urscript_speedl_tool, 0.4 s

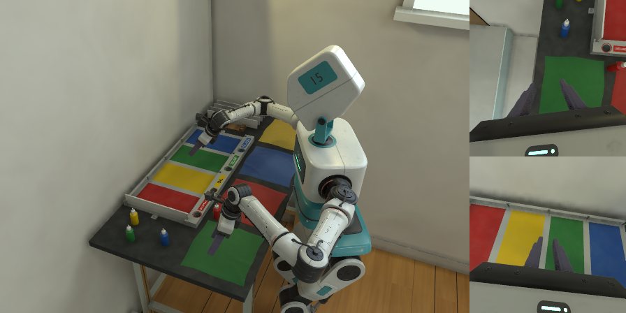R -184 1135 1556, -53 82 22, 38 0 93, 26. L -63 1099 961, -34 94 4, 13 0 99, 64. Base. Camera 2058, 1 60 80, 100 -1 0

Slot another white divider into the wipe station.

speedl(in_tool([-0.004, 0.200, -0.002, 0.00, 0.00, 0.00]), a=5) # right
rq_move(203) # right
speedl(in_tool([0.000, 0.000, 0.000, 0.00, 0.00, 0.00]), a=5) # left
rq_move(127) # left
set_base([0.000, 0.000, 0.000])
